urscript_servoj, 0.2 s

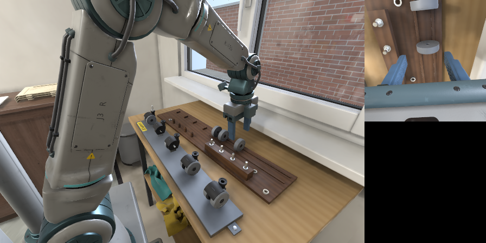R joints -4 16 9 102 -4 54 -83, 548 100 99, 13 2 -99, 98 14 13, 64. Torso joints 286. Camera 161 -264 407, 37 80 -47, 90 -43 -3
servoj([-0.0737, 0.2824, 0.1603, 1.7804, -0.0708, 0.9510, -1.4478])
rq_move(107)
set_torso([0.286])

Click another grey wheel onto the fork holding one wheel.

servoj([-0.0637, 0.3094, 0.1570, 1.7727, -0.0732, 0.9302, -1.4632])
